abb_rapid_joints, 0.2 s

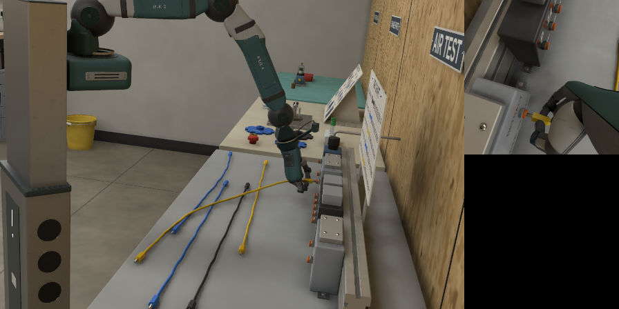R joints 30 74 78 8 129, 631 -306 44, 78 9 -62, -54 -41 -74, 0, tips 17 36 106, 19 58 107, 5 40 64. Torso joints 857. Base. Camera -503 -1451 582, 57 77 -28, 82 -57 9
MoveAbsJ [29.7,73.9,78.1,7.9,129.1], vmax, fine, tool0;
g_MoveTo 0.0;
Set_thumb [17.2,35.7,105.9];
Set_index [18.5,57.7,106.6];
Set_middle [5.5,39.9,63.8];
Set_torso [857.1];
Set_base [0.0,0.0,0.0];

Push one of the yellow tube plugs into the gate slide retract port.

MoveAbsJ [29.7,74.2,76.7,8.9,129.0], vmax, fine, tool0;
Set_thumb [20.2,55.3,92.6];
Set_index [22.4,38.7,93.6];
Set_middle [5.4,39.8,63.8];
Set_base [0.3,0.0,0.0];
